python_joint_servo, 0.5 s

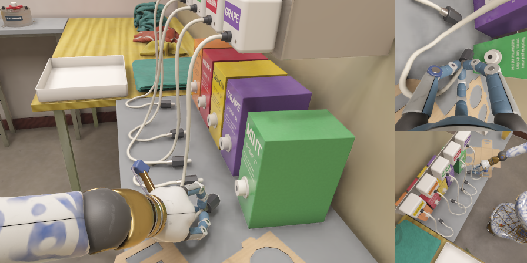R joints 54 75 62 103 -37 9 12, 642 72 40, 52 62 -59, 85 -33 41, 6, tips 0 -9 148, 11 6 144, -10 7 148. Torso joints 516. Camera 603 -339 474, 6 85 -53, 100 -5 4
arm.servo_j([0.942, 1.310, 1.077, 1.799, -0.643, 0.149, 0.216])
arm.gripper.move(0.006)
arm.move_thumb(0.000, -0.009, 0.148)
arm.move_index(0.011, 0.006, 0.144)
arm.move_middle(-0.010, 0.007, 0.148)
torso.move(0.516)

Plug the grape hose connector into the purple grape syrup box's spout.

arm.servo_j([0.954, 1.299, 1.088, 1.809, -0.639, 0.160, 0.216])
arm.gripper.move(0.000)
arm.move_thumb(0.000, 0.000, 0.143)
arm.move_index(0.011, 0.006, 0.143)
arm.move_middle(0.002, -0.001, 0.142)
